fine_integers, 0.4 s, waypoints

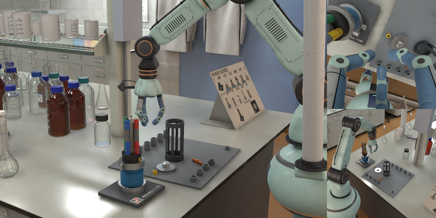R 479 183 1018, -1 1 -100, -5 -100 0, 25, tips 0 -21 147, 18 10 147, -18 11 147. Base. Camera -303 1311 1446, 52 -81 -27, -84 -54 1
47938,18333,101770,-31354,844,157,2533,0,-2052,14665,1775,1015,14669,-1815,1061,14663,0,0,0

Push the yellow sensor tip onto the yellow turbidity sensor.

47555,15388,88152,-31372,2127,152,2556,0,-2111,14671,1780,1027,14665,-1807,1045,14663,-2,-15,0
